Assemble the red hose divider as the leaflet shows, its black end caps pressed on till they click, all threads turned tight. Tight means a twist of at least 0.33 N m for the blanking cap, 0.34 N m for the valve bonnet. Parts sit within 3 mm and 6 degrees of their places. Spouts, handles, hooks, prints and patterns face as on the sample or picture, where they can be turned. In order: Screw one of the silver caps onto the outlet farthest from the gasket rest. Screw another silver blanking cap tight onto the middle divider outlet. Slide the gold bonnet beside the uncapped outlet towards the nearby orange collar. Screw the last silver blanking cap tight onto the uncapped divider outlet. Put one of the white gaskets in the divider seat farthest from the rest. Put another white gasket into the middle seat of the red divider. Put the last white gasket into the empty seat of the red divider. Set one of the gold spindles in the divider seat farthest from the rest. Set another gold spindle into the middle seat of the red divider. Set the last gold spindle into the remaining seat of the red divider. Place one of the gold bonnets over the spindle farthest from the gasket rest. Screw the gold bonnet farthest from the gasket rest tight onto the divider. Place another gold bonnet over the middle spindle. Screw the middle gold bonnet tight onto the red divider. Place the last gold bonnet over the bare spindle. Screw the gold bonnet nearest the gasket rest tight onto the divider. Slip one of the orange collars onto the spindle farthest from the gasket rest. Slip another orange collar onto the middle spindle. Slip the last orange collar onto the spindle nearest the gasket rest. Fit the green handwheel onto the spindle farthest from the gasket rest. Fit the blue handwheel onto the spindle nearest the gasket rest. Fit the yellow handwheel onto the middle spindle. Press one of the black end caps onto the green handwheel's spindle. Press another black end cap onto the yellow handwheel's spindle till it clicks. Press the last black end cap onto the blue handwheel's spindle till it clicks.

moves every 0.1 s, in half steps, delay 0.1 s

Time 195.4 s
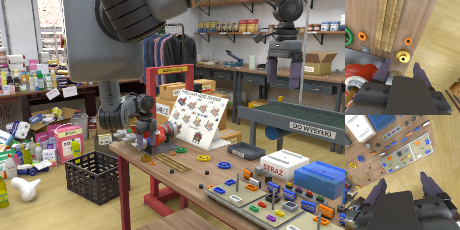C515 R581543492500600500534500406094e558457424 L465636611499600500428500431063e442576531

hold
hold
L500500500
hold
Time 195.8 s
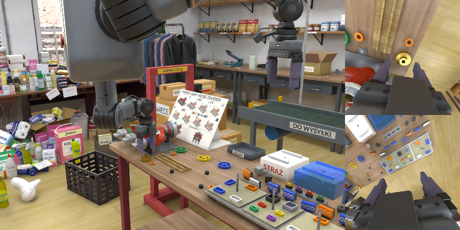C515 R581543492500600500534500406094e558457423 L465640611500600500428500431063e438575532

L496504502500504500500
L494508501500508500500
L494520501500510500500
L496534500500512500500
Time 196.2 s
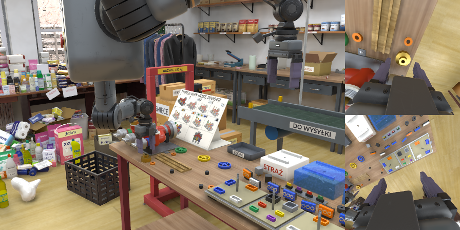C515 R581543492500600500534500406094e558457423 L464641611500600500425500433063e437575532

L496540500500508500500
L498538501
L502530499
L500522500500500500460
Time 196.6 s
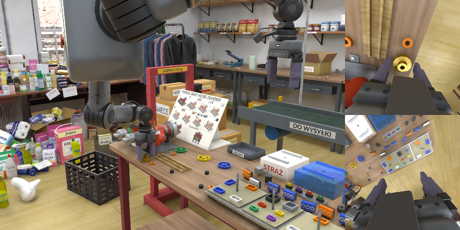C515 R581543492500600500534500406094e558457423 L464650611500600500422500437063e430575536

L500514500500500500460
L501504502502500499460
hold
L500500500500500500460
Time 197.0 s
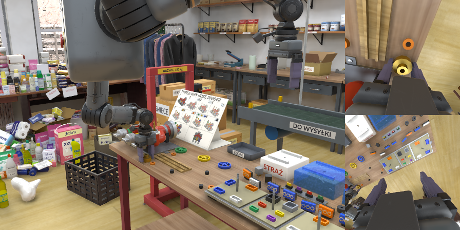C515 R581543492500600500534500406094e558457423 L464652611500600500422500437049e427574537

L500500500500500500490
L500500500500500500490
L499500498500500500490
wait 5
L500486500
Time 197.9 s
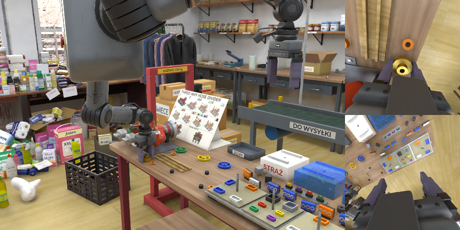C515 R581543492500600500534500406094e558457424 L464652611500600500422500437049e427574537

L501470502
L504442503500490500500
L504416503500478500500
L502396504500460500500
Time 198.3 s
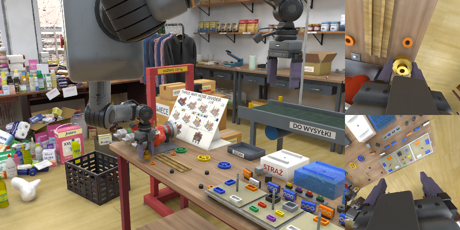C515 R581543492500600500534500406094e558457423 L464645611500600500424501435049e432575534

L501386506498444501500
L509384522498436501500
L517390548498436501500
L524406575498436501500
